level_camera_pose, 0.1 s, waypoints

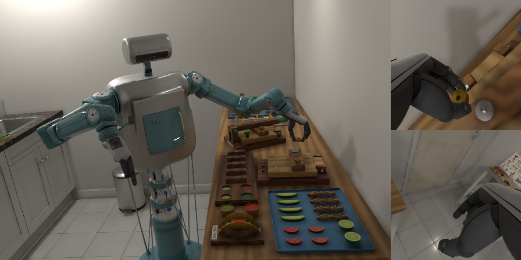R -250 458 989, 15 99 7, 36 1 -93, 29, tips 15 17 124, 15 77 125, 6 43 74. L 410 587 1504, 0 100 0, -97 0 24, 22, tips 16 -27 125, 24 -62 126, 7 -65 125. Base. Camera 734, -3 31 95, 99 11 0
R438615497515599507536501407029t500500500i500500500m500500500 L602647626500600500403500524022t500500500i500500500m500500500 B500500500

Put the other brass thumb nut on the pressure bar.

R438615497515599506536501407028 L597649625499600500400499499007t501487497i499507498m500506497
